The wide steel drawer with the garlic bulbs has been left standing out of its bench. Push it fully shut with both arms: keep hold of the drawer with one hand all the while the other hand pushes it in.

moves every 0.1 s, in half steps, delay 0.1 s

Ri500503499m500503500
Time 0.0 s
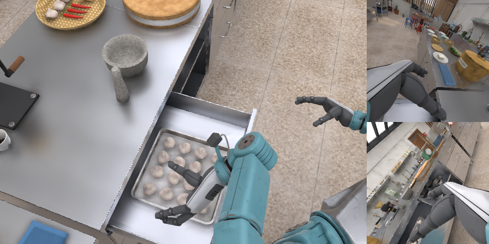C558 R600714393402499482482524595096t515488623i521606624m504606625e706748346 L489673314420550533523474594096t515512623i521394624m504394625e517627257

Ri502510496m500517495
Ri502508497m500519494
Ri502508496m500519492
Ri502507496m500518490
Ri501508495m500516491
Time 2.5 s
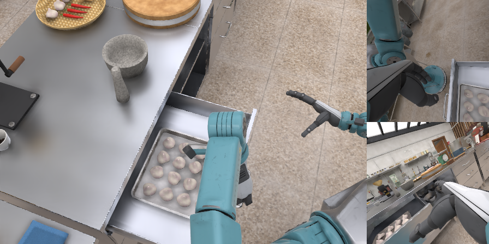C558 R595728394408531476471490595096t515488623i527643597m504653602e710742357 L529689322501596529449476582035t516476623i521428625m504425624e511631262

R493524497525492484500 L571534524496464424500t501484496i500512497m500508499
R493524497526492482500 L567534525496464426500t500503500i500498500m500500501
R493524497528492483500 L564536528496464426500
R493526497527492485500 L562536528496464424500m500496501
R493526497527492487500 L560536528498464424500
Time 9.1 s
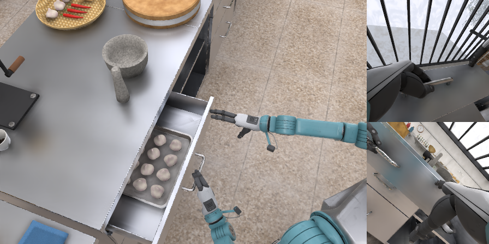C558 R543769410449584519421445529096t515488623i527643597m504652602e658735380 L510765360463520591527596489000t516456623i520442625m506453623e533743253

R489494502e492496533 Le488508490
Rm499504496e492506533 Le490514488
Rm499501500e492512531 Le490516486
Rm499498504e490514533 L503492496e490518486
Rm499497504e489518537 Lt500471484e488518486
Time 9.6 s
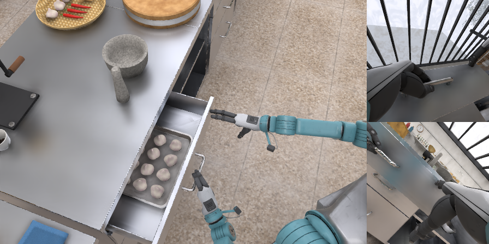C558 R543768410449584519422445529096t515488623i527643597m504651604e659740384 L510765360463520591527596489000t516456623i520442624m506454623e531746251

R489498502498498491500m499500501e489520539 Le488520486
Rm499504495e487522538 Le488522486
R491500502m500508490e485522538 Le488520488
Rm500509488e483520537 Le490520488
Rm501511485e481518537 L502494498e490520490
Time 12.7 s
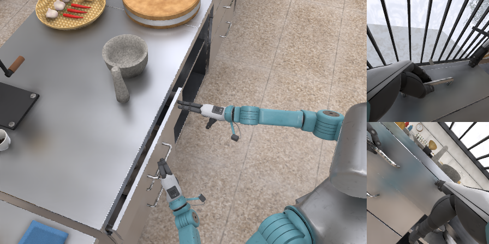C558 R509769423447583519422444529096t515488623i527643597m504650606e623738395 L475765374463520591527596490000t516456623i521443625m506454623e510758261

R459500511m503506492e428434460 L470498511
R470496507m502506492e443448459 L477498506
R482494501m500506492e459460468 L486498501
R491494494m498506492e475470481 L490498500
R498494491m495506492e487478493 L496498499
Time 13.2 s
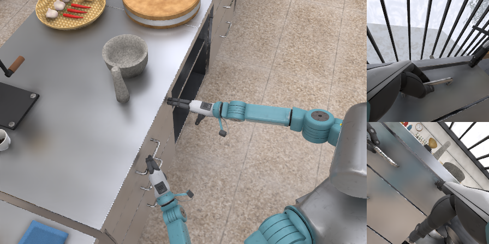C558 R501769427446582520423443528096t515488623i527643597m507650607e611730387 L467765377464520591527596489000t516455623i517444624m506455622e507757265

R500502500498500498500 L502498498
R500502500
hold
L502498498500500500500
hold
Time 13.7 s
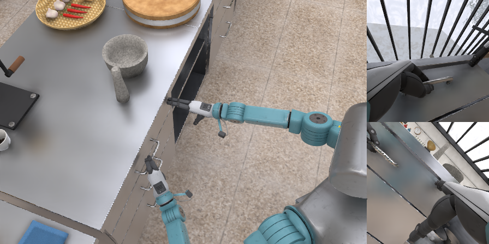C558 R500770427444580521425440527096t515488623i527643597m507650606e611731386 L467766377464520591527596489000t517453622i517445624m505457621e507757265

R505496497 Lt501486493i502510496m500501499
R509498496 L504496499t500501500i500501500m500500501
R514498492 Lt500501500i499499500m500499500
R520498492497500495500e533512533 Lt500501500i499499500m500498500
R526498491e540514538 Lt500501500i499498500m500497500
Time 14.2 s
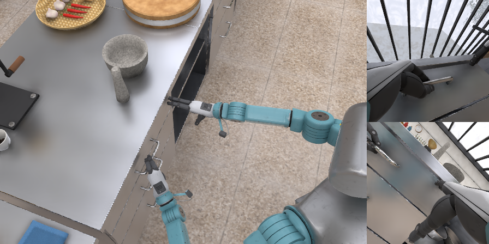C558 R502769426446582519423443528096t515488623i527643597m502654602e616733391 L467765377463521591527596489000t517456622i517443624m505456621e507757265

R533498488e548520539 Lt500502500i499498500m501496501
R537498487e552522538 Lt499511501i500490500m501484503
R541498485e552516536 Lt498519502i500484501m500480504
R544498482e551510534 Lt498523502i500480501m500477504
R544498482e549510530 L501500496t499523501i501482500m500479503
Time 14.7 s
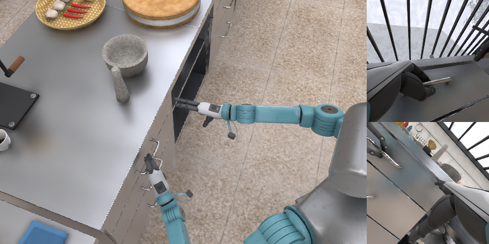C558 R512769423447582519423443528096t515488623i527643597m502654602e629738401 L468765377464520591527596489019t516469624i518428625m505441623e507757265

R542498483e547512523 L503500493t499521500i502482500m499480502
R540500483e543514518 L505498487t500520500i502484500m499478501
R539498485 L510494479t500519500i502483499m499483501
R537498487 L520492469t500518499i502487499m500478499
R535498486 L528490460t500514498m500482499
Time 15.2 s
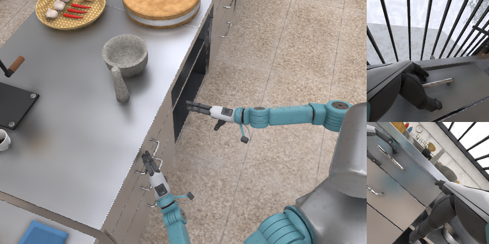C558 R523768419447582519423443528096t515488623i527643597m502654602e641742405 L469765373463520591527596489082t515501625i520400625m504409626e508755260

R533498486 L535492454i500497499
R530500489 L539492454i500499500
R526498491 L543492457
R522498492 L540494463e515480466
R518500491 L534496472
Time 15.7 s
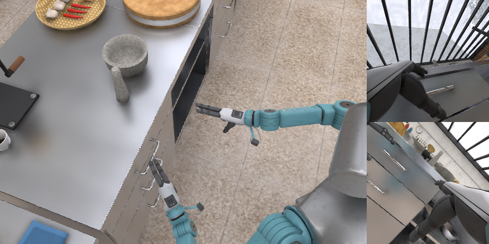C558 R530768416447582519423443528096t515488623i527643597m502654602e647744407 L478762363463521591527596489096t515512623i521394624m504394625e512750251

R515502495 L526498480
R509500496 L517500487
R504498499 L507500493
L502498498
hold
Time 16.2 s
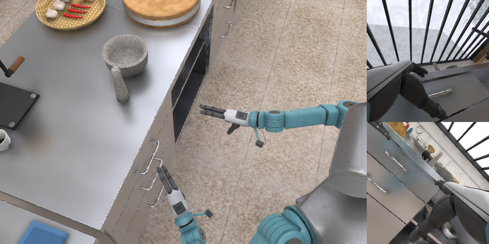C558 R533768414447583519422444528096t515488623i527643597m502654602e650745407 L484762357463520591527596489096t515512623i521394624m504394625e514748246

R500500500 L500500500
hold
hold
hold
hold
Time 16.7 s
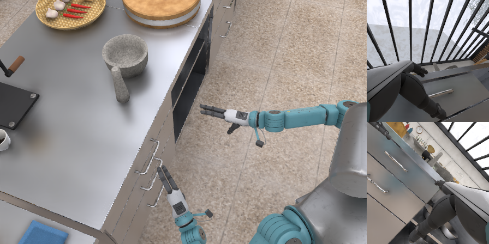C558 R533768414447583519422444528096t515488623i527643597m502654602e650745407 L484762357463520591527596489096t515512623i521394624m504394625e514748246

hold
hold
hold
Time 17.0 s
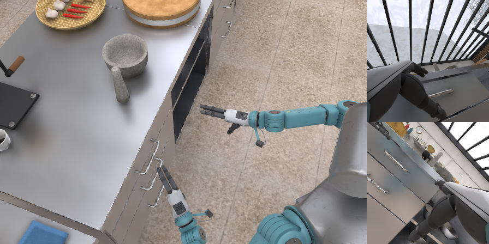C558 R533768414447583519422444528096t515488623i527643597m502654602e650745407 L484762357463520591527596489096t515512623i521394624m504394625e514748246

hold
hold
hold
hold
hold
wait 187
done
